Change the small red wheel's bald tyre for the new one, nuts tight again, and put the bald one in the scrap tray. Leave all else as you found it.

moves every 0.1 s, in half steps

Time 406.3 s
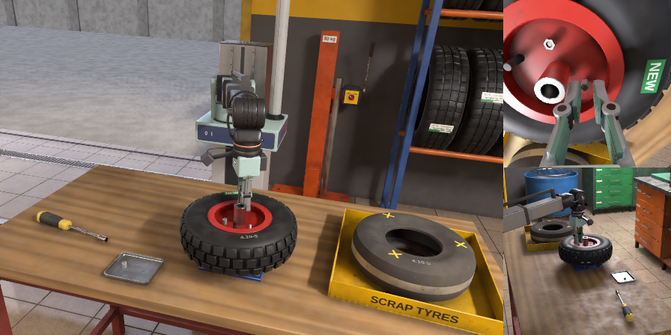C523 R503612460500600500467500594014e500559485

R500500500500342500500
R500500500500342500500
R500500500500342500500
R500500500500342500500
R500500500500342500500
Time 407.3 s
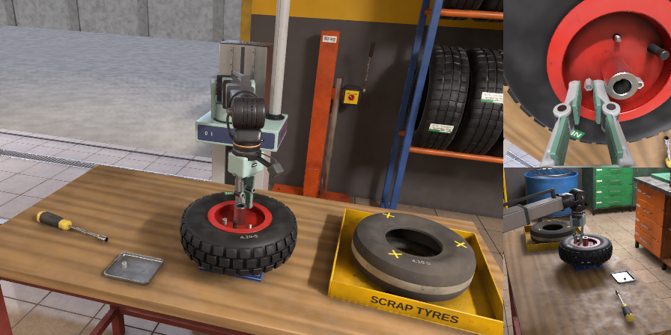C523 R503612460500600500434500425014e500559485

R500500500500342500500
R500500500500342500500
R501500498500342500500
R499504497500358500500
R500512496498386499500
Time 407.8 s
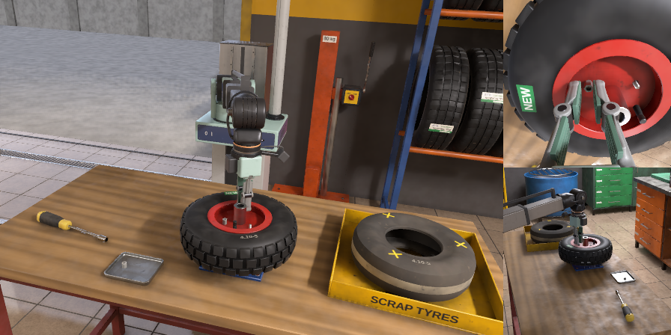C523 R503612460500600500545500410014e500559485

R499516497498422499500
hold
R500506500500482500500
hold
hold
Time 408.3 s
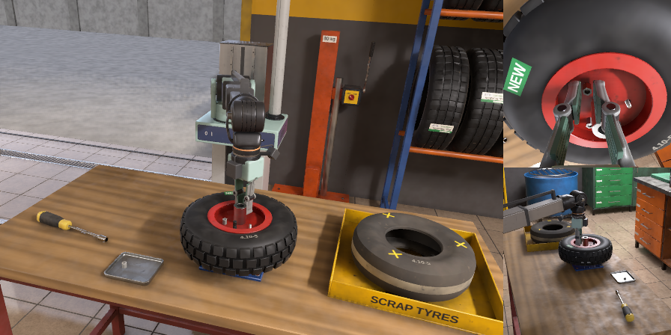C523 R502614460500600500572500431014e500560485

hold
R500500500500500500486
hold
hold
hold
hold
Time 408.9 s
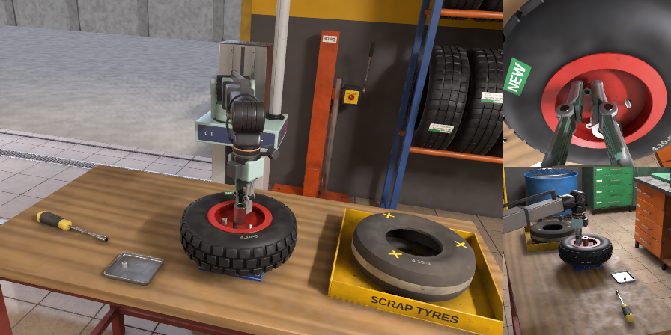C523 R503614460500600500572500431009e500561485

hold
R500500500500508500500
R500500500500548500500
R500500500500596500500
R500500500500632500500
R500500500500648500500
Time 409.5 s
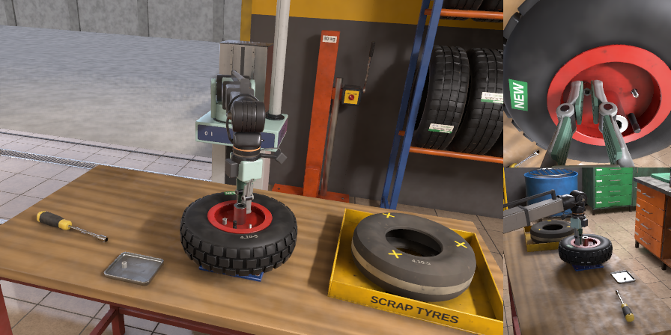C523 R503614460500600500548500412009e500561485

R500500500500654500500
R500500500501658498500
R500500500500658500500
R497500501501660498500
R497500501498662493500
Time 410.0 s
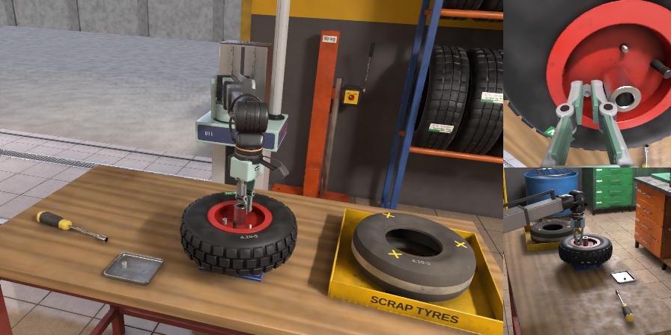C523 R503614459499600499438499421009e501561485

R497500501501658496500
R497500503501662496500
R499500504503660497500
R499500504503658499500
R499500504503658499500
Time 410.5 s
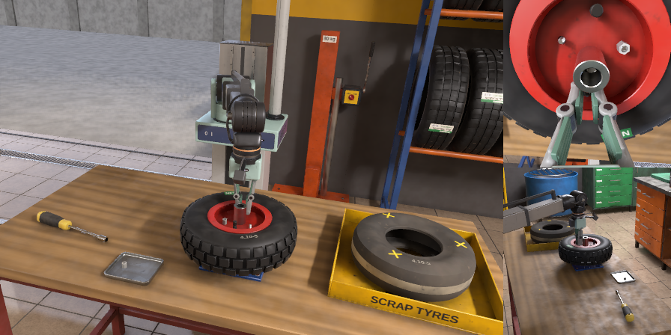C523 R502614459500600499402500519009e500561485

R500500504503658499500
R501500503502658501500
R501500503500656500500
R501500503500656500500
R502500501501658498500
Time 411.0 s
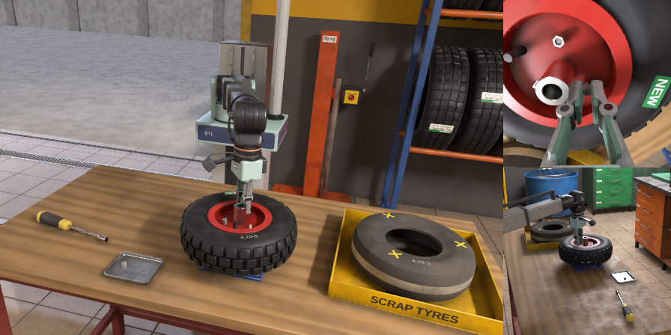C523 R502614460498600499461500592010e501561485

R500500500502660494500
R500500500501658498500
R500500500501660498500
R497500501498662495500
R497500501501652496510
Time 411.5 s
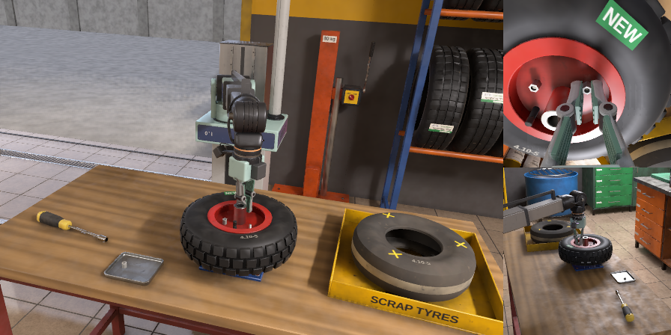C523 R503615459499600499571501570009e501561485

R497500503501612498505
R497500501
hold
hold
hold
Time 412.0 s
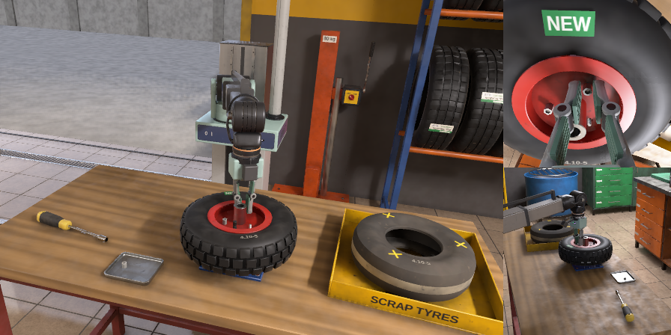C523 R502614460500600499596500529014e500561485

R500498500501496498500
R502492501500474500500
R501486503500444500500
R501486503500404500500
R501490503500374500500
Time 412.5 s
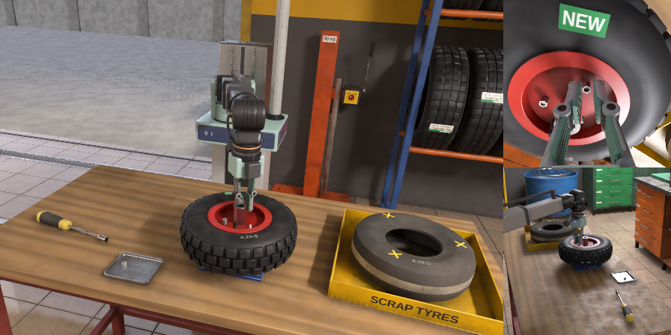C523 R503613460500600500590500544014e500559485

R501496503500354500500
R499498502500346500500
R500500500500344500500
R500500500500342500500
R500500500500342500500
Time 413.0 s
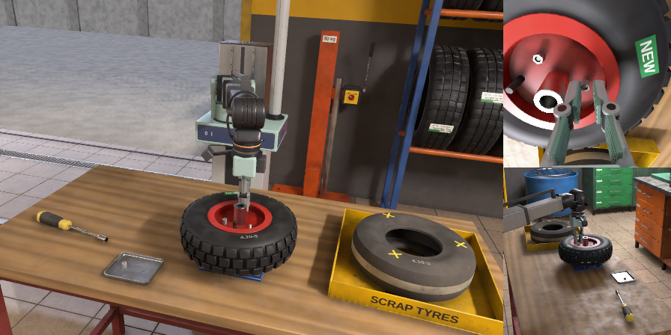C523 R503612460500600500500500600014e500559485

R500500500500342500500
R500500500500342500500
R500500500500342500500
R500500500500342500500
R500500500500342500500
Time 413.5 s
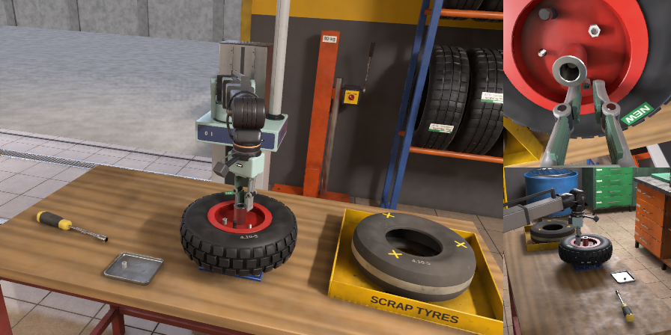C523 R503612460500600500411500545014e500559485

R500500500500342500500
R500500500500342500500
R500500500500342500500
R500500500500342500500
R500500500500342500500
